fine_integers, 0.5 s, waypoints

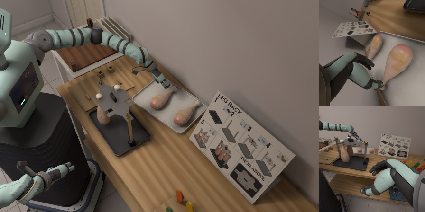R 342 -276 251, -33 50 -80, 84 55 0, 46, tips 12 10 105, 18 68 105, 4 69 105. L 601 352 115, 17 28 -94, -85 53 1, 46, tips 13 -10 105, 18 -68 105, 3 -69 105. Base. Camera 815 -722 1262, -13 62 -77, 98 20 0
34204,-27565,25053,-12107,-22410,-4008,4586,1237,998,10469,1806,6833,10550,361,6856,10528,60119,35217,11452,-13796,24857,2433,4587,1299,-1009,10455,1820,-6828,10494,349,-6884,10505,0,0,0

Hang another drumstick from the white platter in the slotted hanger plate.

34188,-27568,25041,-12097,-22404,-4018,4581,1264,938,10461,1812,6848,10550,366,6863,10523,64891,40204,5134,-13331,22738,3778,4583,1298,-990,10371,1819,-6846,10495,355,-6838,10497,1,11,-4
